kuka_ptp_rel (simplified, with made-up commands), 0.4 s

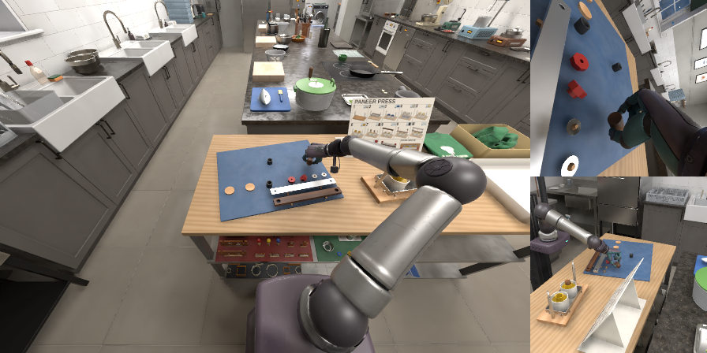R joints 49 56 49 80 10 36 -108, 671 -74 902, 40 -3 -92, 33 94 11, 14, tips 15 27 124, 15 67 125, 6 45 63, -10 42 56, -22 42 51. Torso joints 626. Base. Head 0 48. Camera 21 152 1511, 67 0 -74, 0 -100 0

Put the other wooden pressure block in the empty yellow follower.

PTP_REL {A1 -5.22, A2 2.70, A3 -5.44, A4 -10.70, A5 1.82, A6 12.90, A7 14.25}
GRIP(0.0)
